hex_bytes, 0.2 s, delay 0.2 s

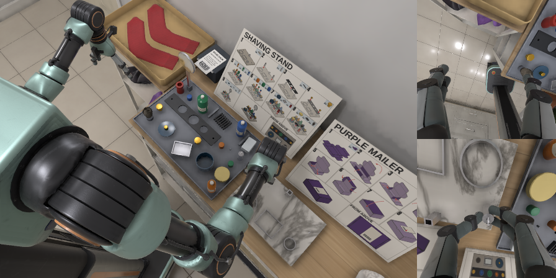R 167 966 291, 0 100 0, -86 0 51, 8, tips 0 -13 144, 12 12 146, -12 13 146. L -355 843 675, 0 100 0, 88 0 -47, 126, tips 0 75 145, 12 -74 147, -12 -74 147. Base. Camera 1032, 0 91 41, 100 0 0

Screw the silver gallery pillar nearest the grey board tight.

80B80A8007F380DD64FFF800800800800800800800800800800800800800800800000800800800800800800800800800800800800
